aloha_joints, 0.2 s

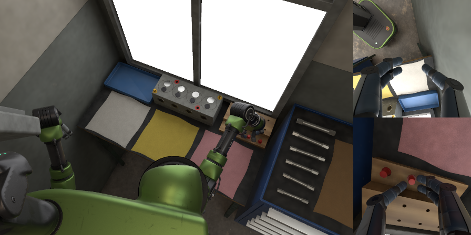R joints 35 12 91 -33 -83 -120, 443 -549 41, 0 3 -100, 13 99 3, 20, tips 0 -19 146, 12 18 147, -12 18 147. L joints 0 4 131 -25 -102 -153, 468 268 214, 0 0 -100, 76 64 0, 40, tips 0 29 146, 12 -28 147, -12 -28 147. Torso joints 648. Base. Camera -28 -263 1247, 44 4 -90, -6 -100 -7
[0.007, 0.075, 2.294, -0.433, -1.774, -2.667, 0.32, 0.000, 0.029, 0.146, 0.012, -0.028, 0.147, -0.012, -0.028, 0.147, 0.619, 0.201, 1.588, -0.584, -1.455, -2.089, 0.16, 0.000, -0.019, 0.146, 0.012, 0.018, 0.147, -0.012, 0.018, 0.147, 0.648, 0.000, 0.000, 0.000]

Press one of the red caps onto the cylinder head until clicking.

[0.007, 0.075, 2.294, -0.433, -1.774, -2.667, 0.32, 0.000, 0.029, 0.146, 0.012, -0.028, 0.147, -0.012, -0.028, 0.147, 0.619, 0.200, 1.585, -0.585, -1.451, -2.087, 0.16, 0.000, -0.019, 0.146, 0.012, 0.018, 0.147, -0.012, 0.018, 0.147, 0.648, 0.000, 0.000, 0.000]
